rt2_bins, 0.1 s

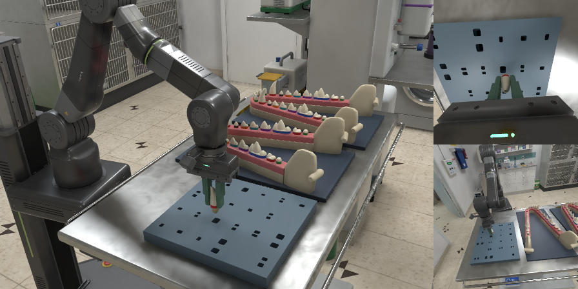R 581 -138 938, 0 0 -100, -99 12 0, 19. Base. Camera 907 -880 1494, -35 82 -45, 93 37 -5

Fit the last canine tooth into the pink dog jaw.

0 121 143 130 128 128 144 255 128 128 128
